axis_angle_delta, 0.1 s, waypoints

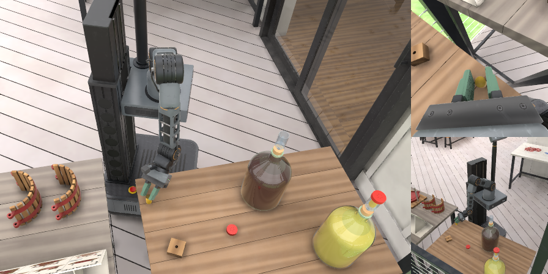R 74 -479 773, -32 -74 -59, -92 40 0, 25. Base. Camera 231 -1204 2057, 2 63 -78, 99 7 9

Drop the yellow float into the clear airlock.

position: 0.0 0.0 0.1; rotation: -0.51 0.23 0.83 0.4; gripper: 1.8
base: 0.1 0.0 0.0
